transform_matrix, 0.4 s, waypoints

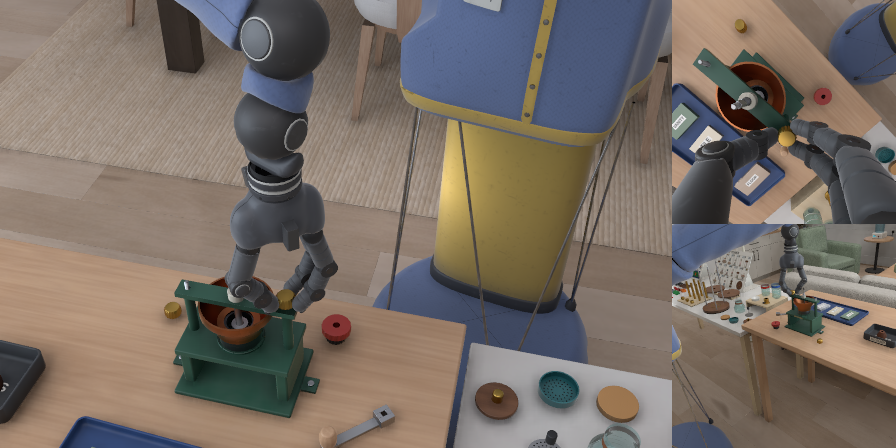R 731 -124 182, 0 0 -100, -75 66 0, 13, tips 0 -18 176, 15 17 177, -15 17 177. Camera 1332 227 925, -68 -31 -67, -41 91 0
matrix: -0.657 -0.754 0.000 0.731 -0.754 0.657 -0.002 -0.124 0.002 -0.001 -1.000 0.182; gripper: 0.013; thumb: 0.000 -0.018 0.176; index: 0.015 0.017 0.177; middle: -0.015 0.017 0.177

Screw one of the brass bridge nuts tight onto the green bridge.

matrix: -0.993 -0.118 -0.002 0.729 -0.118 0.993 0.003 -0.126 0.002 0.003 -1.000 0.182; gripper: 0.000; thumb: 0.000 -0.009 0.172; index: 0.015 0.010 0.175; middle: -0.015 0.012 0.175
